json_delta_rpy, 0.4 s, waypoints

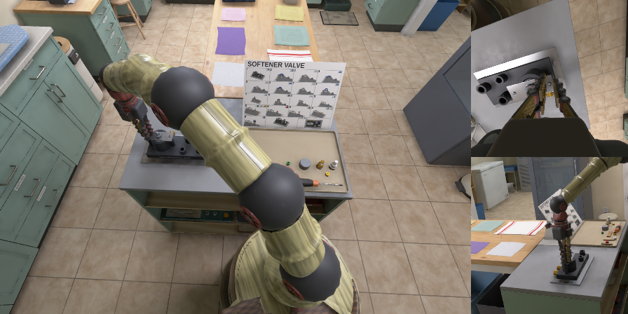R 686 338 124, 0 0 -100, 58 81 0, 15. Camera 45 175 861, 49 -17 -86, -32 -95 1

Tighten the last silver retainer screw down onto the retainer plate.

{"arm": {"position": {"x": -2.9, "y": -2.0, "z": -1.0}, "rotation": {"roll": -0.1, "pitch": 0.1, "yaw": 31.3}}}
